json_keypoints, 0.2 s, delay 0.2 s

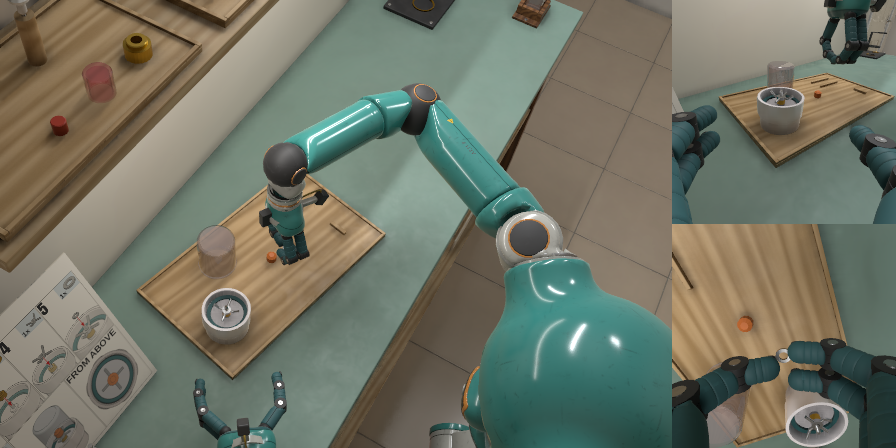R 504 -283 115, -2 4 -100, -56 82 5, 5, tips 0 -12 129, 12 11 130, -12 10 130. L 549 -8 116, 25 -96 -17, -97 -25 1, 108, tips 0 63 145, 12 -62 147, -12 -62 147. Base. Camera 460 494 1321, -3 -57 -82, -99 -7 9
{"right": {"points": [507.1, -288.7, 234.5, 511.6, -293.8, 114.0, 497.4, -273.0, 115.3], "thumb": [0.0, -11.8, 128.7], "index": [11.5, 10.8, 130.1], "middle": [-11.5, 10.2, 129.7]}, "left": {"points": [519.2, 106.8, 136.1, 486.7, -23.8, 116.5, 610.6, 8.2, 115.8], "thumb": [0.0, 63.4, 145.3], "index": [11.5, -61.7, 146.6], "middle": [-11.5, -61.7, 146.6]}, "base": [0.0, 0.0, 0.000]}

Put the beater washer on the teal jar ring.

{"right": {"points": [568.6, -214.6, 233.1, 572.5, -219.2, 112.7, 559.0, -199.4, 113.9], "thumb": [0.0, -11.7, 127.9], "index": [11.5, 10.4, 129.6], "middle": [-11.5, 10.6, 129.5]}, "left": {"points": [519.1, 106.9, 136.1, 486.6, -23.6, 116.5, 610.4, 8.3, 115.8], "thumb": [0.0, 62.7, 145.0], "index": [11.5, -62.4, 146.2], "middle": [-11.5, -62.4, 146.2]}, "base": [0.0, 0.1, 0.000]}
